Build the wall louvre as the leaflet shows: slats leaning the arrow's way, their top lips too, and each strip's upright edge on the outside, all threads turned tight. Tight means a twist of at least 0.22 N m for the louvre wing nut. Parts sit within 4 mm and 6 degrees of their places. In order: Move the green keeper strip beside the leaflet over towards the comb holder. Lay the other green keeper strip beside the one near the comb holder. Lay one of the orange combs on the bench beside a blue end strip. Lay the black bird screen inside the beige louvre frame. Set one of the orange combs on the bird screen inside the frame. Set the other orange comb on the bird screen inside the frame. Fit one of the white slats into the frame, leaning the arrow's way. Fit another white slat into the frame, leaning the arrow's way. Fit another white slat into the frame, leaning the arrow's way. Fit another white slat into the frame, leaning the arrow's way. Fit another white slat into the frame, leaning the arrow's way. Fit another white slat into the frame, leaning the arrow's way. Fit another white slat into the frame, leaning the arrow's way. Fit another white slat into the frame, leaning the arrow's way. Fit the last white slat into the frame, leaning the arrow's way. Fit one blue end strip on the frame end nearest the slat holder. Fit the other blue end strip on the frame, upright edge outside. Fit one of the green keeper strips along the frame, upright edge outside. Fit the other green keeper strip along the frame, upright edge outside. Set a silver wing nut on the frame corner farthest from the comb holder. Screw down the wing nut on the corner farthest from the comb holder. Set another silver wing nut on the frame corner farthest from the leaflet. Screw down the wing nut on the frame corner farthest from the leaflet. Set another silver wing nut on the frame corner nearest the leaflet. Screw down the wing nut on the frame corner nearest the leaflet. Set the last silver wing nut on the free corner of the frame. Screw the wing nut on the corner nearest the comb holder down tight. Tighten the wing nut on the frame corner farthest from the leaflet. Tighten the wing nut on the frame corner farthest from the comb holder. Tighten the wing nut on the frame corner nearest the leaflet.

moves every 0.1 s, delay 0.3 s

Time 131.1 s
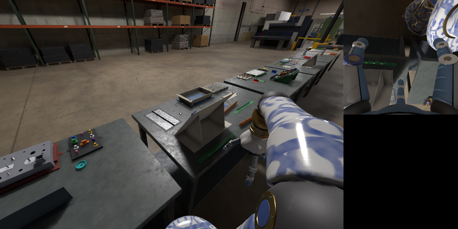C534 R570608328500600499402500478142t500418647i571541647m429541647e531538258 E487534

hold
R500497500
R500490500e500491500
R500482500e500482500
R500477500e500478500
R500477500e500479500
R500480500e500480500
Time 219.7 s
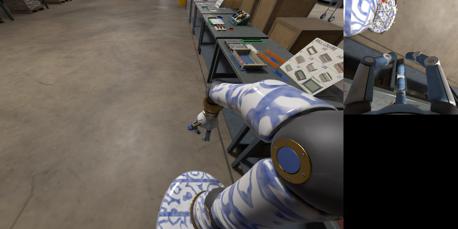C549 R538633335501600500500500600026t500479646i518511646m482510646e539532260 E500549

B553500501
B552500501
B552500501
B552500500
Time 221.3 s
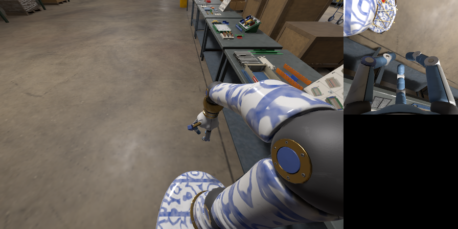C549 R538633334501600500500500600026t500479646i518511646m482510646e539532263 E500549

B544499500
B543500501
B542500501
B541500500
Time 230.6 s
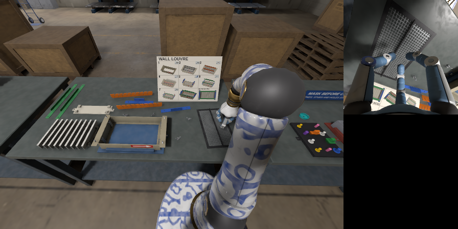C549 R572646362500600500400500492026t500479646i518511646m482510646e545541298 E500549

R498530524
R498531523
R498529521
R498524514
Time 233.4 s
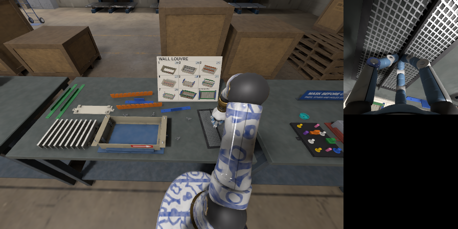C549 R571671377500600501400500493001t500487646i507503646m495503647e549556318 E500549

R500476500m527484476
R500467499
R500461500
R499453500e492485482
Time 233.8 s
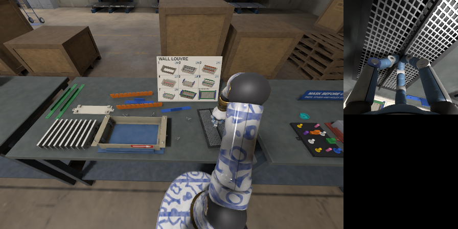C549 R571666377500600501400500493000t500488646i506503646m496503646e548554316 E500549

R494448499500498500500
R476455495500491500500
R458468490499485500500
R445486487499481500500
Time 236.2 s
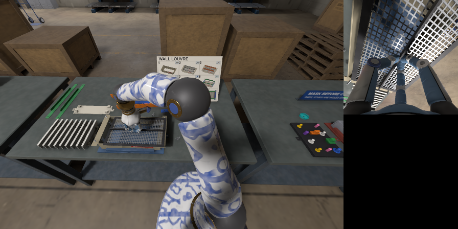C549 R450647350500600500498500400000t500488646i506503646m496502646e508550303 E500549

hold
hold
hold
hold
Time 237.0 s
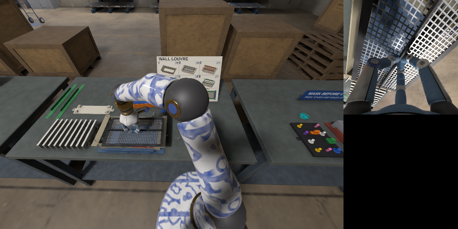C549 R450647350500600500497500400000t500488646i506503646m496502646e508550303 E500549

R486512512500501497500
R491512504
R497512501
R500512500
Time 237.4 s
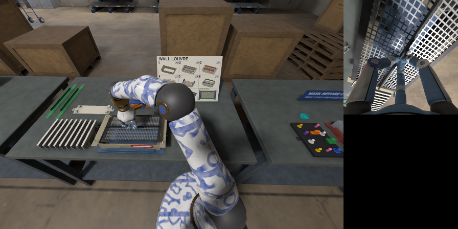C549 R444651358505600499496499400000t500488646i506503646m496502646e500559310 E500549

R500512500
R498512500
R497511500
R497512500
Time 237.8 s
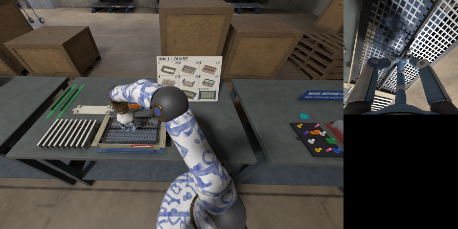C549 R443656358505600499496499400000t500488646i506503646m496502646e498562312 E500549

R499513500
R501514500501500502500
R502515500500500504500
R503514500500500505500
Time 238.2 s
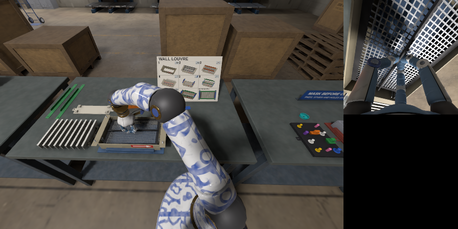C549 R442662358505600499496500400000t500488646i506503646m496502646e497564313 E500549

R503511500500500504500
R502505499
R500501499500500501500
hold
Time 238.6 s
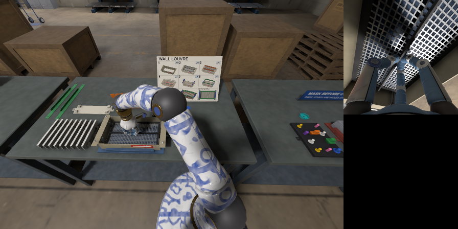C549 R443668358499600500496500400000t500488646i506503646m496502646e499564315 E500549

hold
R501500500t500516491i480489485m521488484
Rt500506497i493496495m508495495
Rt500499500i501500500m499500500
Rt500499500i501500500m499500500
R500500500t500499500i501501500m499501500
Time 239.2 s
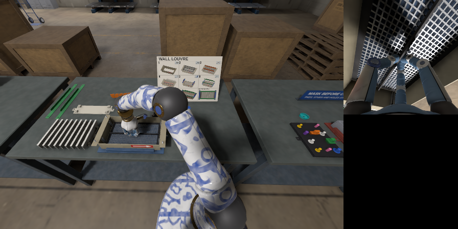C549 R443669358498600500496500400000t500488646i506503646m496503646e499564315 E500549

Rt500498499i501501499m498501499
Rt500495500i505503500m493503500
Rt500489500i509505500m488506500
Rt500492501i508505501
Rt500494501i506504501
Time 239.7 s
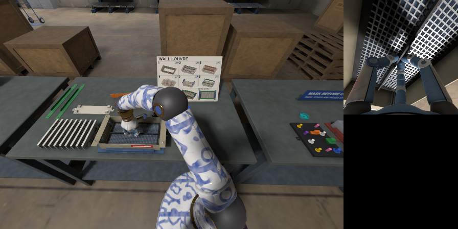C549 R443669358498600500496500400006t500485646i509505646m493504646e499564315 E500549

R500498500
R500488500i503502500e500494494
R500476500t500501500i501501500
R500469500t500503500
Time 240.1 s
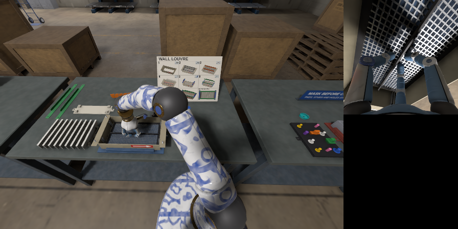C549 R443669358498600500496500400026t500476647i517509646m483510646e499564315 E500549

R500466500t500504500
R500464500
R503464501500501500500
R513466507500509500500
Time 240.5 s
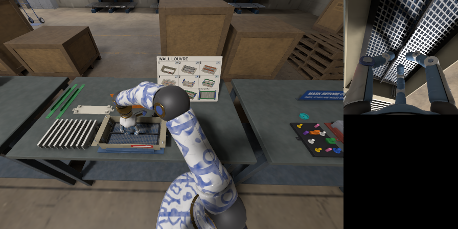C549 R443658358498600500496500400027t500477647i518511646m482510646e501559311 E500549

R526471515501520500500
R541484523501530500500
R552497529501537500500
R556502532502540501500
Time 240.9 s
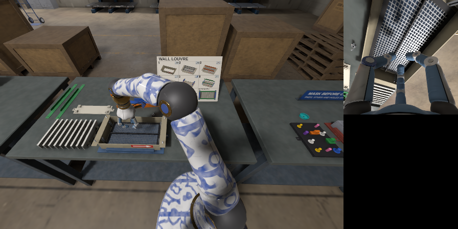C549 R447643361498600501486500401026t500479647i518511646m482510646e506554308 E500549

R557502532502541502500
R557502532502542502500
R557502532502542502500
R556502531502541503500
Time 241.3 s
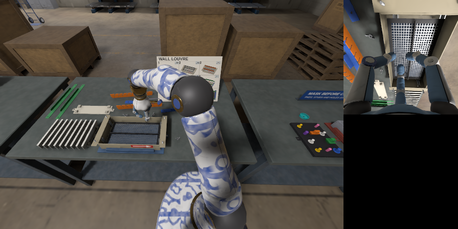C549 R469641373498600504436502424026t500479647i518511646m482510646e515550307 E500549

R557502531502541503500e509503508
R557502532502541503500
R555502532502540504500
R556502532502540505500
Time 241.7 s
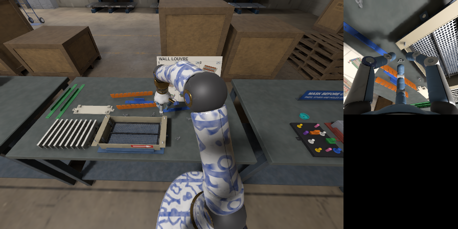C549 R494642387498600509403500477026t500479647i518511646m482510646e520550310 E500549

R557502531502541505500
R556502531502541506500
R556502531502540506500
R556503531502540507500
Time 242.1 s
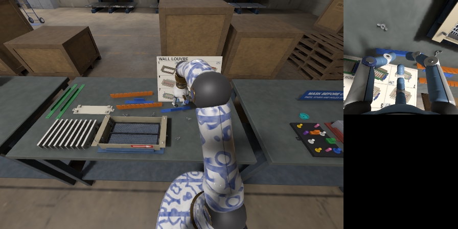C549 R518643401498599513408493538026t500479647i518511646m482510646e526555317 E500549

R554503531502539507500
R548502527503535506500
R540501522502529505500
R528500515502520504500
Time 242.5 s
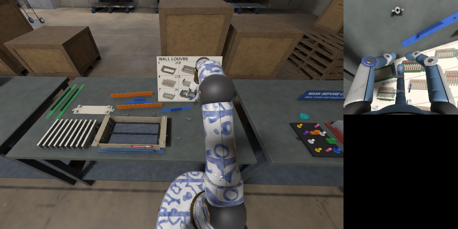C549 R543644414497599516448485584026t500479647i518511646m482510646e534565327 E500549

R517501510501512502500
R508500504501506501500
R502500501
hold
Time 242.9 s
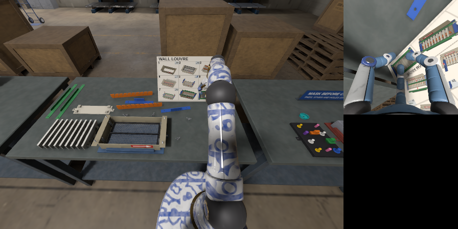C549 R558645423497598520484480597026t500479647i518511646m482510646e541573333 E500549

hold
hold
hold
hold
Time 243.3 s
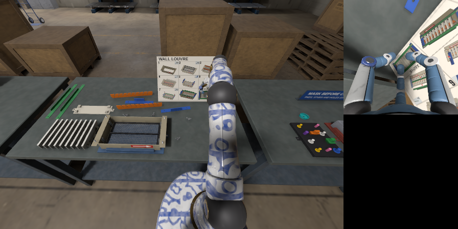C549 R560645424497598520488480597026t500479647i518511646m482510646e541573333 E500549

R499499500
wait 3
B500502500
B501506500
B502512500
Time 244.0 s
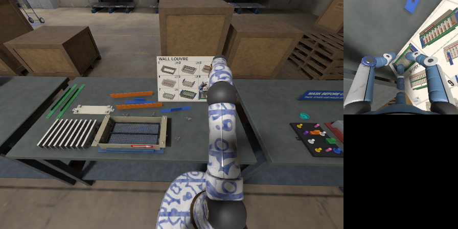C549 R559645424497598520487480597026t500479647i518511646m482510646e541573333 E500549

B503520499
B504527499
B505533499
B505538499
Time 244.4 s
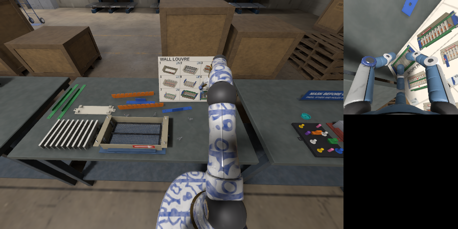C549 R559645424497598520488479597026t500479647i518511646m482510646e540573333 E500549

B506543499
B507547499
B508551499
B508556499
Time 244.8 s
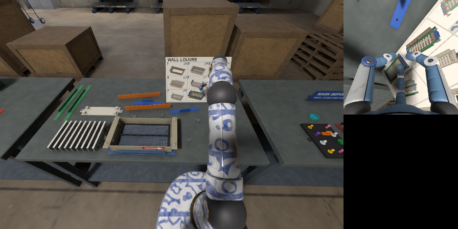C549 R559645424497598520487479597026t500479647i518511646m482510646e543573333 E500549

B509559499
B509560498
B509562498
B509562499
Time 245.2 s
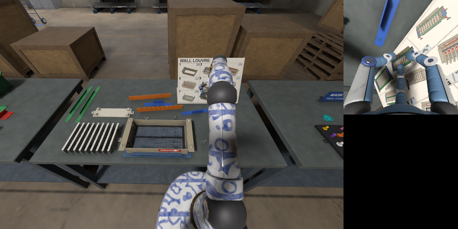C549 R559645424497598520487479597026t500479647i518511646m482510646e541573333 E500549

B509562499
B509561498
B509559498
B508557499
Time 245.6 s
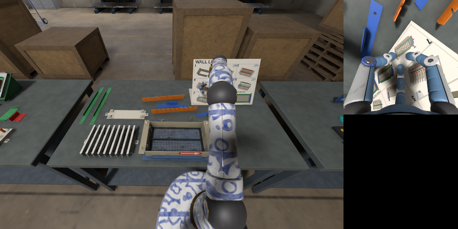C549 R559645424497598520487480597026t500479647i518511646m482510646e541573333 E500549

B508554499
B507550499
B507546499
B506541499
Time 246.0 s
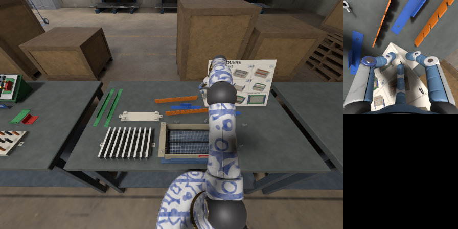C549 R559645424497598520487480597026t500479647i518511646m482510646e544573333 E500549

B505535499
B504529499
B503523500
B503516500
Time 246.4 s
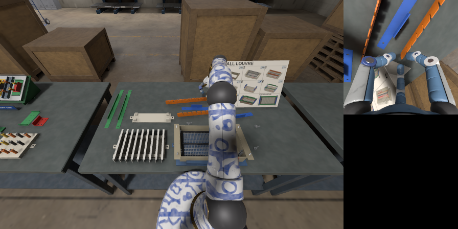C549 R559645424497598520487480597026t500479647i518511646m482510646e541573333 E500549

B502509500
hold
hold
R492507504
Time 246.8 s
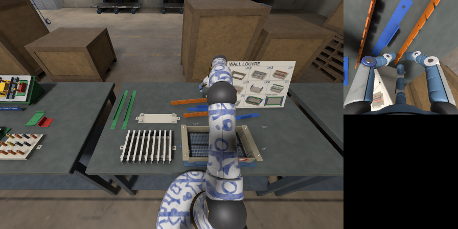C549 R559645424497598520487480597026t500479647i518511646m482510646e541573333 E500549

R482516510
R473523515
R471525516
R474524513
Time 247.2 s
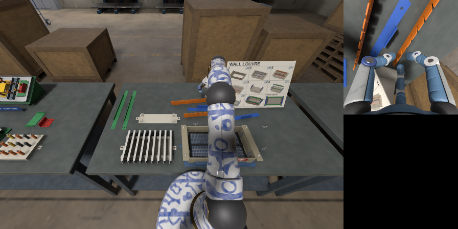C549 R556648426497598520487480597026t500479647i518511646m482510646e539575335 E500549

R481522510
R490521506
R496520502
R499517500
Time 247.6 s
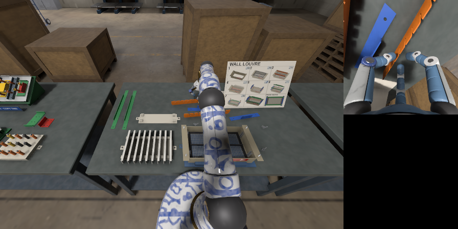C549 R544660432498598520487480597026t500479647i518511646m482510646e535585339 E500549

R500514500
R501507500
R501502500
hold
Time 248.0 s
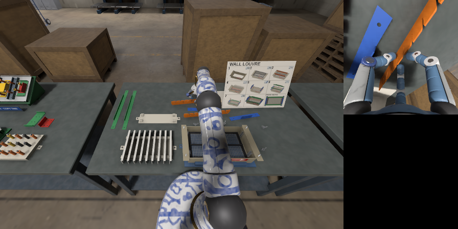C549 R544666432497598520487480597026t500479647i518511646m482510646e535589341 E500549

hold
R500499500t500505500i496498500m504498500
hold
Rt500506500i496498500m504498500
Rt500506500i496497500m504498500
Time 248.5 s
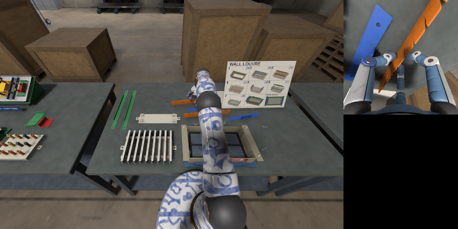C549 R544667432497598520487480597026t500479647i518511646m482510646e535589341 E500549

Rt500505500i496497500m504498500
Rt500506500i496497500m504498500
Rt500506500i495497500m504497500
Rt500501500i495497500m505497500
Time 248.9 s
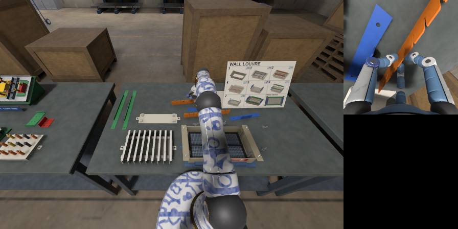C549 R544667432497598520487479597013t500487647i513508647m487508647e535589341 E500549

Ri495497499
Ri494496499m506496499
Rt500507497i494496496m506496496
Rt500516492i484490489m516490489
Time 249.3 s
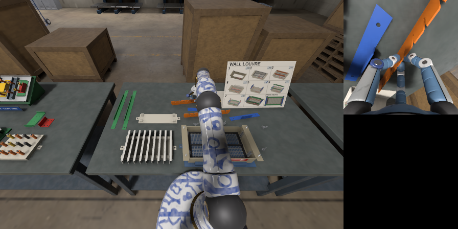C549 R544667432497598520487479597006t500489648i509506648m490506648e535589341 E500549

Rt500524486i476485480m524485480
Rt500525484i474484477m526484477
R500493500
R500482500
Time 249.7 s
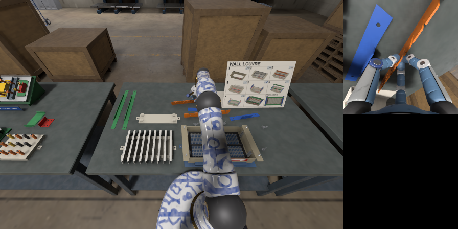C549 R544667432497598520487480597000t500491647i505504646m494505646e535589341 E500549

R501473496
R503470491
R506472480499501500500
R510478465497502500500
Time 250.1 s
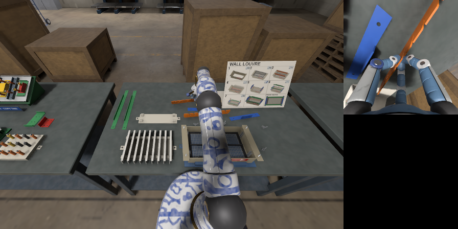C549 R544662432497598521487479597000t500492647i505505646m495505646e535585339 E500549

R514483451496502500500
R516485444496502500500
R517485442495503500500
R517484441495503500500e499463464
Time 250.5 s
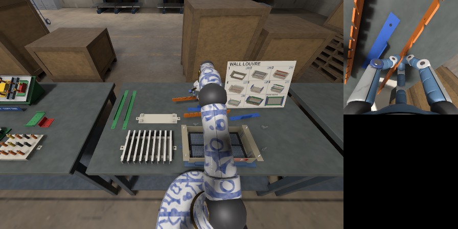C549 R547651421498598518489481598000t500492647i505505646m495505646e534567329 E500549

R517485441495502500500
R517485441495503500500
R518485441494503500500
R517485441494503500500
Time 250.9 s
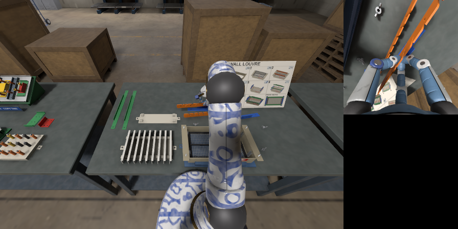C549 R555644392498599513493487599000t500492647i505505646m495505646e534550313 E500549

R517485442495503500500
R517485442495503500500
R516494449495502500500
R512509462496502500500
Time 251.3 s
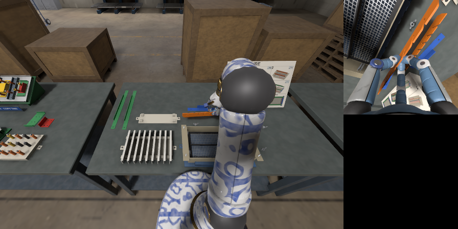C549 R562639370498600508497492600000t500492647i505505646m495505646e537539294 E500549

R507518477
R503518490
R501512497
R500505500499500500500
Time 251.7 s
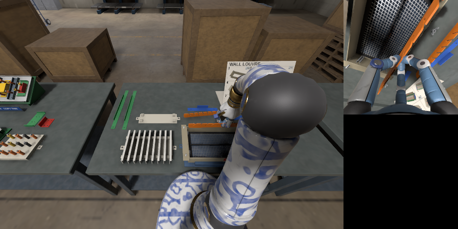C549 R567639350498600503501497600000t500492647i505505646m495505646e539535284 E500549

hold
hold
R500507510497500500500
R500514518494501500500
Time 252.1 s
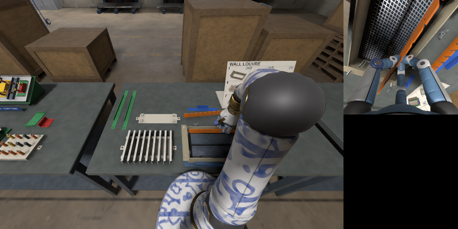C549 R568643349498600502501498600000t500492647i505505646m495505646e539536286 E500549

R500516518495501501500
R500514510497500501500
R501513503
R500513502
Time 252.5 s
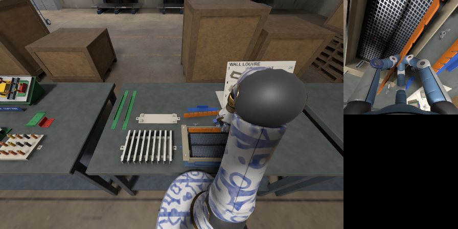C549 R568647353498600496501504600000t500492647i505505646m495505646e539540296 E500549

R500513500
R500514500
R500516500
R500518500
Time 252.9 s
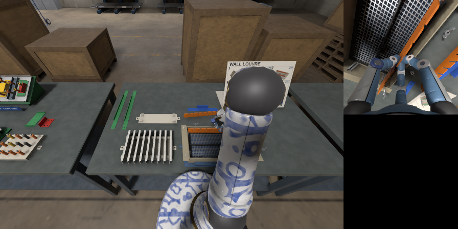C549 R568654355497600495501505600000t500492647i505505646m495505646e539542301 E500549

R500517499
R500514500
R500508500
hold
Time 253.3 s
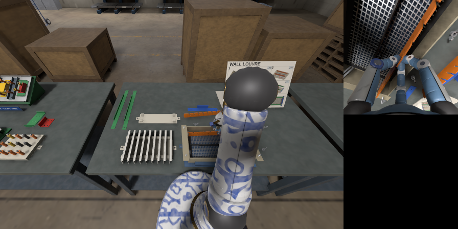C549 R568662355497600495501505600000t500492647i505505646m495505645e539545305 E500549

hold
Rt500513493i486491490m514491490
Rt500499500i499500500m501500500
Ri501500500m499500500
